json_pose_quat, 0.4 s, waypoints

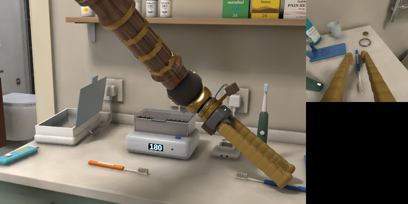R 1135 194 38, 57 -59 -57, -71 -70 0, 34. Camera 582 -463 399, 31 92 -23, 95 -31 1
{"arm": {"position": [1.135, 0.194, 0.038], "rotation": [0.179, 0.818, -0.343, 0.425], "gripper": 0.034}}

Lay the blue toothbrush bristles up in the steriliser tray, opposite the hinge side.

{"arm": {"position": [1.134, 0.193, 0.021], "rotation": [0.177, 0.820, -0.339, 0.426]}}
